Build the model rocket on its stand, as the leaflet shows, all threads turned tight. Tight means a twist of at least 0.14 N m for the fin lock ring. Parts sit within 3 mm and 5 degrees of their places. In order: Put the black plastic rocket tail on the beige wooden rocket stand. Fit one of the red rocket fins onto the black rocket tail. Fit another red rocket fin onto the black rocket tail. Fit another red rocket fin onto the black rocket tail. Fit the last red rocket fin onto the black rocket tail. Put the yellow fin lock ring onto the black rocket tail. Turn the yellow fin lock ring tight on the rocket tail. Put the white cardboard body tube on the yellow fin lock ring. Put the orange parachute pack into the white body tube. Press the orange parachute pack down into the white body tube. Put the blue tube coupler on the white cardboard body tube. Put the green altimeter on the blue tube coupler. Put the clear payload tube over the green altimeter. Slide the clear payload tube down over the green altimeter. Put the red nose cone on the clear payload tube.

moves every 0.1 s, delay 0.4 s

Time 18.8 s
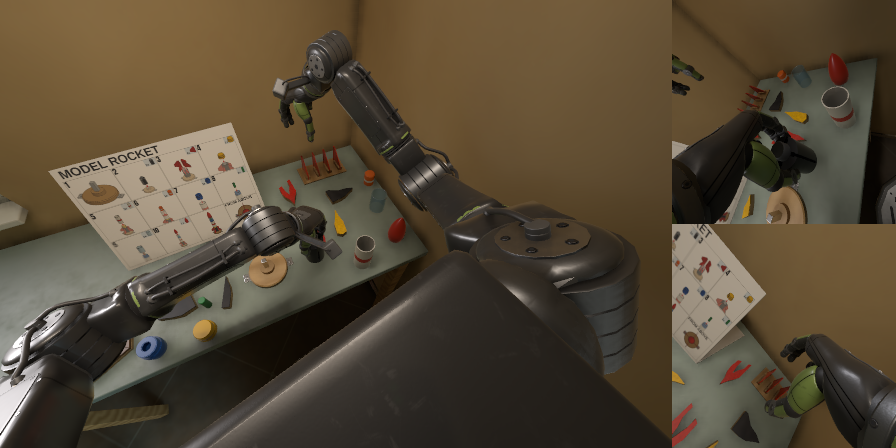C556 R476600390500600501430500572072t515504624i524590625m506591625r490540566l479539560e544590335 L484631325501600500463500407043t515486624i524427626m507428625r490460558l479460552e410590261

L461506495500503500500e480494478
L476512497500502500500
L490515498
L498510498
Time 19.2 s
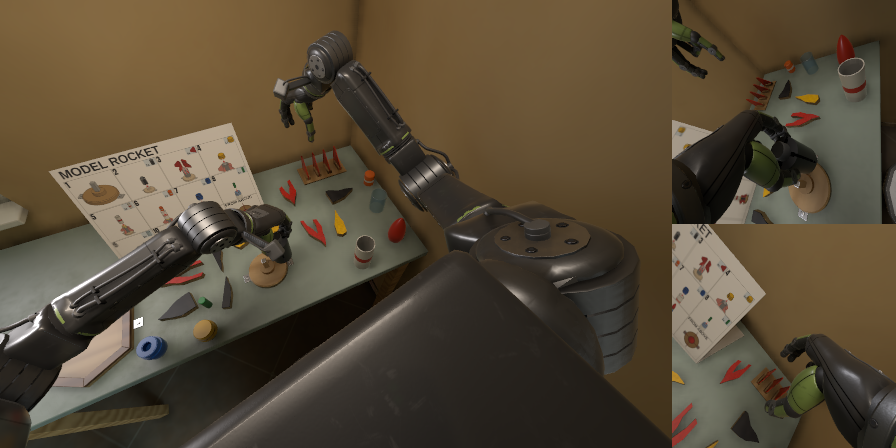C556 R476600391500600501430499572072t515504624i524590625m506591625r490540566l479539560e545590335 L463629323501600499457500410043t515486624i524427626m507428626r490459557l478459551e396586250

L500502499
hold
hold
hold
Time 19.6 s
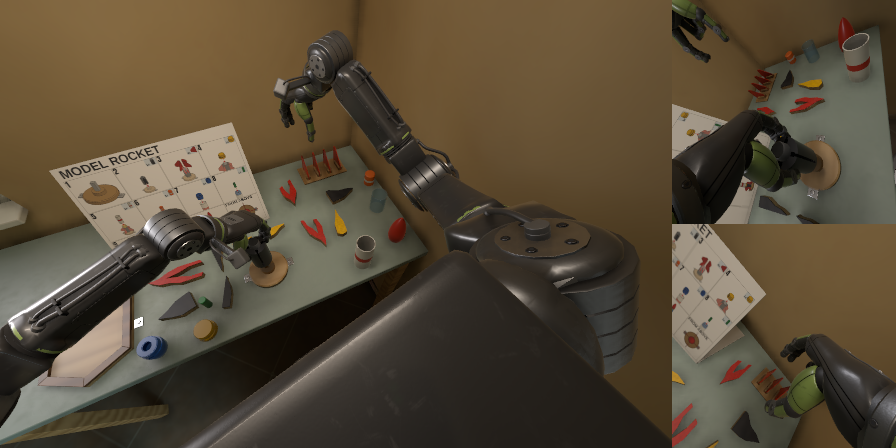C556 R476600391500600501430500572072t515504624i524590625m506591625r490540566l479539560e545590335 L452634322501600499454500411043t515486624i524427626m507428626r490457556l478459551e391586243

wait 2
L501499499501500500500
L502500500
L501502500501500500500
L500503499
L499503498
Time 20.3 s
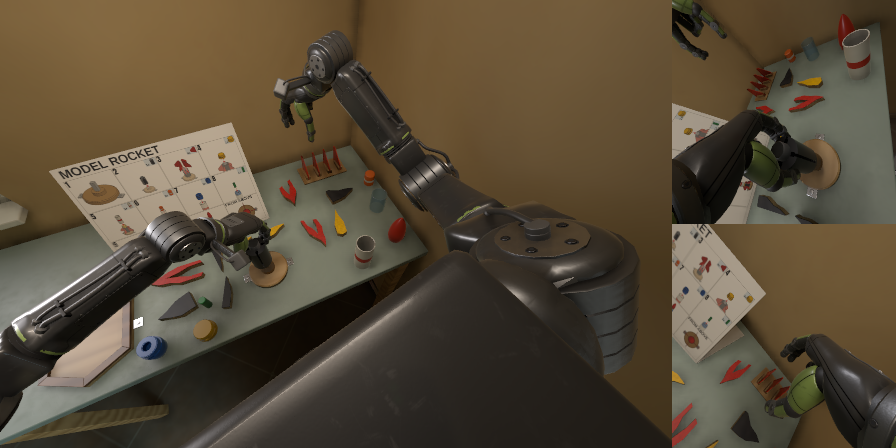C556 R476600391500600501430500572072t515504624i524590625m506591625r490540566l479539560e545590335 L452635322501600499454500411043t515486624i524427626m507428626r490457556l478459551e391586243

L499502499
L500502499
L501503499
hold
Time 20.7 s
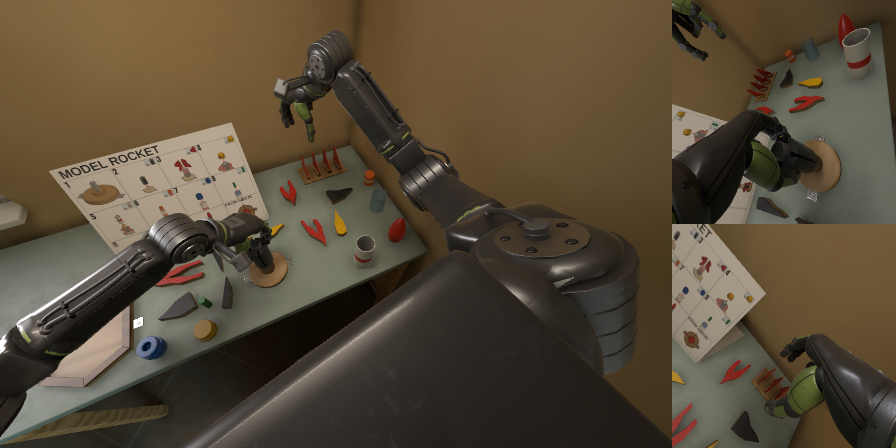C556 R476600391500600501430500572072t515504624i524590625m506591625r490540566l479539560e545590335 L452636323501600500454501411043t515486624i524427626m507428626r490457556l478459551e392587243

hold
hold
hold
hold
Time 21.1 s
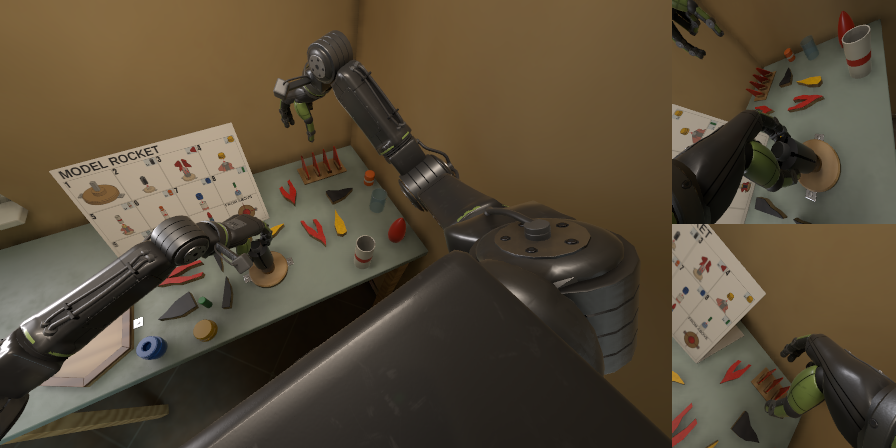C556 R476600391500600501430500572072t515504624i524590625m506591625r490540566l479539560e545590335 L452638323501600501454501411043t515486624i524427626m507428626r490457556l478459551e392588243

L499502498
L499505498
L500508499
L500509499
L500509499
L500509499
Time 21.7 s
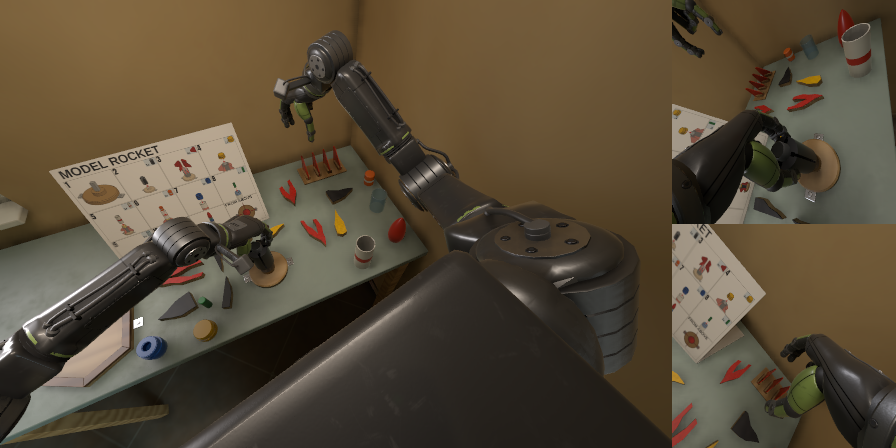C556 R476600391500600501430500572072t515504624i524590625m506591625r490540566l479539560e545590335 L452639323501600501454501411043t515486624i524427626m507428625r490457556l478459551e392588242

L500507498
L500505498
hold
hold
